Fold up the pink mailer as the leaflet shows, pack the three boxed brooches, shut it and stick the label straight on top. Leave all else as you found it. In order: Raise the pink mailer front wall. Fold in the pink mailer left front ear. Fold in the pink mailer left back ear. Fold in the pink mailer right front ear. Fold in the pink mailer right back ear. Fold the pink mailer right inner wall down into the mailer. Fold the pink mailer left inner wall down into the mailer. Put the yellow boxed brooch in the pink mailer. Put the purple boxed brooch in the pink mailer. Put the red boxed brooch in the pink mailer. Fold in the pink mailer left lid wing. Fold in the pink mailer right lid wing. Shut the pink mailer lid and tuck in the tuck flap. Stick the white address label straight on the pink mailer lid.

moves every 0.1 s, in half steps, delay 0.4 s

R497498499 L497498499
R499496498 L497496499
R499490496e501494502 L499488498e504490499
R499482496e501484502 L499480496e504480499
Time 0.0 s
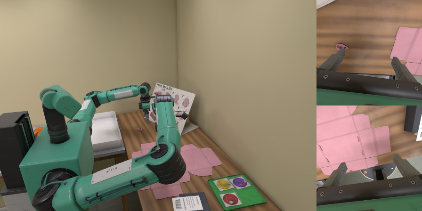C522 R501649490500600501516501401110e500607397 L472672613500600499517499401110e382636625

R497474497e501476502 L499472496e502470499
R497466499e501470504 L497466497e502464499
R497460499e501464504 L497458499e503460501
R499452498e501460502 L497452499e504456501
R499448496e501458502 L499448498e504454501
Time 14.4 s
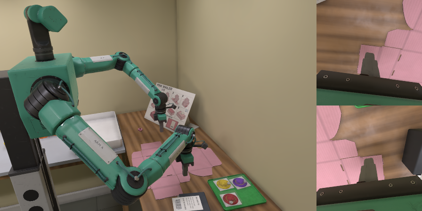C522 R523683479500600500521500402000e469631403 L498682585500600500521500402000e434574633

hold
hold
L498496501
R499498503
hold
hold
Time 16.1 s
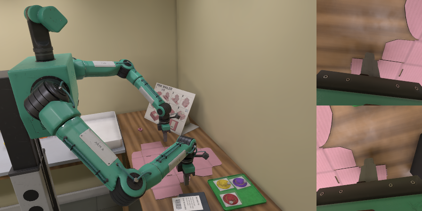C522 R524698479499600500520500402000e467635406 L502698584500600500520500402000e440585625

hold
L498498501
R498498501 L496500501
R496500499 L496502499
R494502500 L496502499
R494504500 L493504498
R491504499
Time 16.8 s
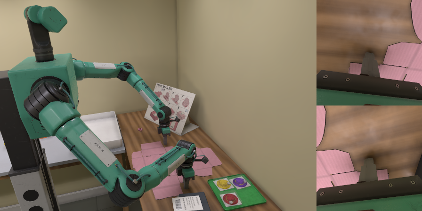C522 R524702479500600500520500402000e466637407 L502702584500600500520500402000e441589623

R491504499500500500500 L491502499
R489504499 L489502497
R487502498 L485504498
R476502497 L469502495
R468504497501496502500 L451502492499496503500
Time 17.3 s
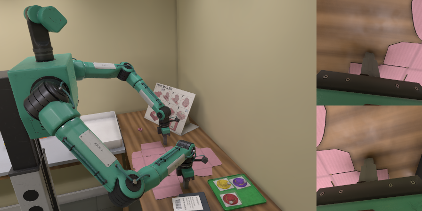C522 R523702479500600500520500402000e466637406 L502702584501600500520500402000e441589623

R461504497499494503500 L445502492
R461502495498494501500 L443502492498496501500
R461502495 L445502492499494503500
R461502495501496502500 L445502492501494502500
R463502497501494502500 L447502491501496502500
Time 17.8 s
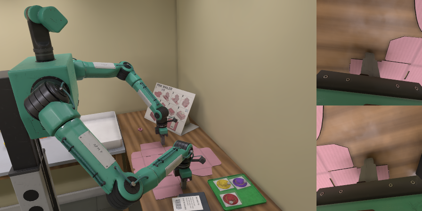C522 R520702479501600501521501402000e464637404 L497702583500600500521500402000e439588626

R467502495 L450500493499496503500
R476502497499498503500 L467500495
hold
R496502501
hold
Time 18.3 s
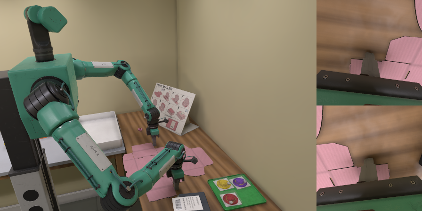C522 R511702478501600500526500403000e460638400 L484702581501600501525500403000e433587631

R498498501499496498510 L497496499
R496480501497484484506 L497480499495500497500
R493460504492472469500 L500458500490500495500e483476520
R471458509489464457506 L494444502487500493500
R448470514488458454508 L486444502487500493500
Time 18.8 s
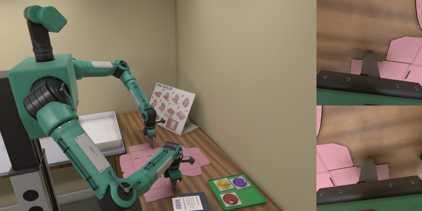C522 R508702477500600500526500403000e459638399 L480702580500600500526500404000e432587633

R428484518487454452500 L465454502483500493500
R420490520489454449504 L449464503478500490500
R417492521489456449500 L437472505478500490500e419490550
R419492521487456450503 L430476505478500490500e417490544
R419492521487454450500 L430478505478502490500
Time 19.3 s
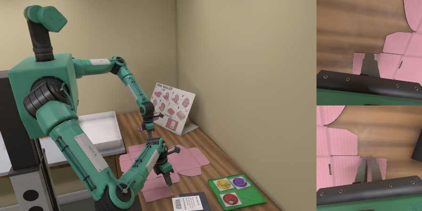C522 R502695479530595496548481414010e457636393 L478692581504600492526491404000e425582639

R419490523489454449504 L430480505478502490500
R420492520489456449500e479514498 L430480503478500490500e395508532
R420492520489456449504 L430478503478500490500e391508527
R419490523489454449500 L432478504480502489500
R419490521489454449503 L434478504480502489500
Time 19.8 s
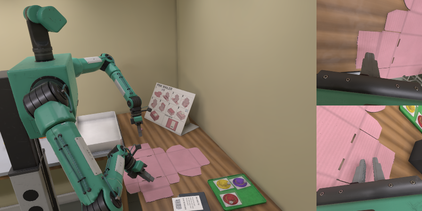C522 R478693486573568510562442447021e447641389 L460684582514594470523467408000e397579654

R418492519489454449500 L440480502481500491500
R421494522489454451504e499506509 L446484502483500493500
R430508526487456452500e506508521 L453486502486500494500
R442528530489458451500e509512529 L463488503488500495500
R462550533491462459500e510516539 L479492500
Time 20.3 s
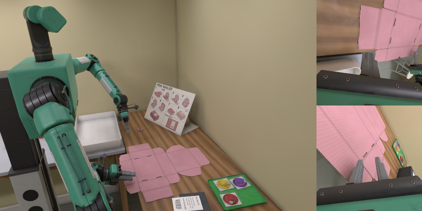C522 R458691491586536536545414476028e443644389 L443679583522586454518450415000e374579659

R483562533492470467500e511518543 L493496498497500499500
R496542520495482483500
R499514504498494494503
hold
L497498497
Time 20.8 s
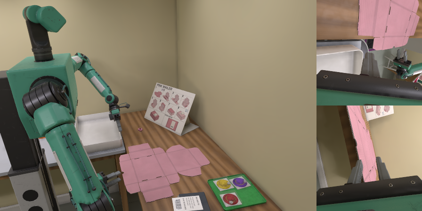C522 R441697499574504567508400498032e443647395 L432676584526579444515439422000e359576659

hold
hold
hold
hold
hold
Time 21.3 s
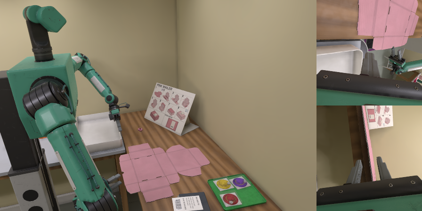C522 R440702502569500572499400500035e444649399 L432676584527578444515439422000e358576659

L496498495
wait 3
R511498509
R524498524
R530498530
R530498530
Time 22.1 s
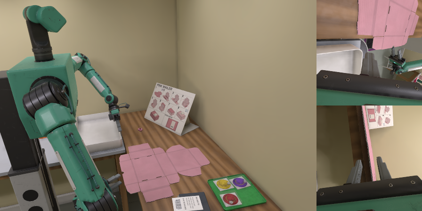C522 R441702502569500572500400501035e444649399 L432676584527578444515439422000e358577659

R528498531
R525500528501498502465e517498522
R515500516e515498516
R506498505500500500500
hold
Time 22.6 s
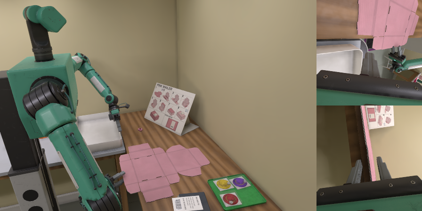C522 R447702508569500572500400500035e446649402 L432676584527578444515439422000e358577659

R499496498
R497476503
R495456512
R494448527501500497500
R491450540503500495500
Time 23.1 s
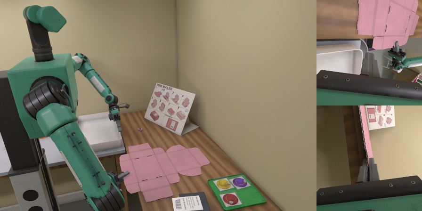C522 R451702512569500573500400500003e449649405 L432676584527578444515439422000e358577659

R488452548e505510530
R488452548503502495500e506510534
R489452547
R489450547503500495500 L501502496500502500500
R488454543503500495500 L506522492
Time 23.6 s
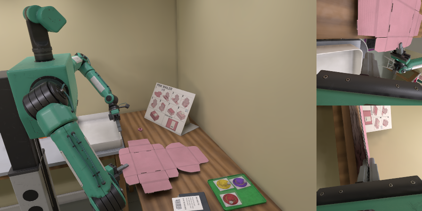C522 R450692518569500572499400500003e450649406 L432676584527578444515439422000e358577659

R491458538 L512540486500502500500
R494474523501500497500 L516528476
R497492505 L513502469e527516498
L506470473
R496498499 L499444477
